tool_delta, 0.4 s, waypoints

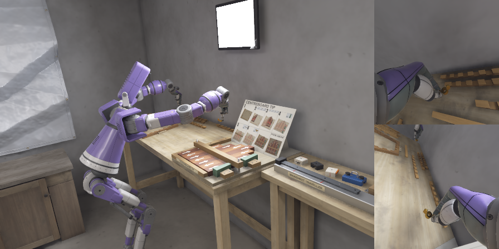R 188 553 1947, 0 100 1, 16 -1 99, 0, tips 15 40 125, 16 54 125, 7 45 64, -10 42 57. L -125 555 2545, 0 100 0, -48 0 -88, 0, tips 15 -40 125, 16 -54 126, 7 -45 64, -10 -42 58. Base. Camera 703, -3 28 96, 99 10 0

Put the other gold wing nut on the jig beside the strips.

R500500500t502508498i501493498m500500500r500500500 L500500500t501492497i502509497m500500500r500500500 B499492500
